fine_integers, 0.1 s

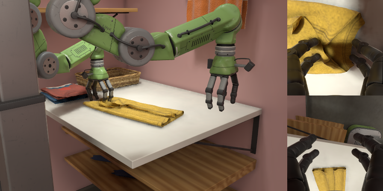R 430 -320 921, 0 0 -100, -99 -16 0, 72, tips 18 -44 147, 18 44 147, -18 44 147, -18 -44 147. L 371 270 820, 1 -5 -100, -15 99 -5, 64, tips 18 40 146, 18 -40 146, -18 -40 146, -18 40 146. Base. Camera -351 -797 1193, 66 70 -27, 73 -68 -1
43049,-32003,92090,23870,-20407,37,7190,1849,-4404,14656,1842,4386,14681,-1842,4436,14669,-1842,-4442,14693,37140,27011,82032,-2379,31286,-746,6369,1840,3973,14616,1842,-3995,14626,-1842,-3964,14635,-1842,3997,14622,0,0,0

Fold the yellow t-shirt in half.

43044,-32001,92084,23866,-20403,45,7225,1849,-4447,14656,1842,4422,14682,-1842,4471,14669,-1842,-4477,14694,37130,26980,81881,-2375,31285,-739,6418,1840,3995,14618,1842,-4026,14629,-1842,-3971,14639,-1842,4031,14625,-1,-1,0
